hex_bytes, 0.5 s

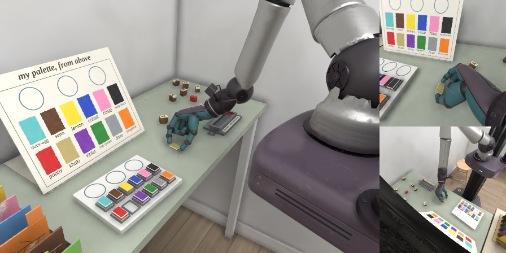R -8 472 709, -33 83 -44, -79 0 61, 20, tips 15 22 124, 16 71 125, 6 43 73, -10 40 65, -21 39 59. Base. Camera 496, 3 50 86, 100 -6 0

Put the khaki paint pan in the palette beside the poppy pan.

7EA807825800800800D8680A84A8037FE7AE8078007F580B80A7FF8077FE8007FC800800800
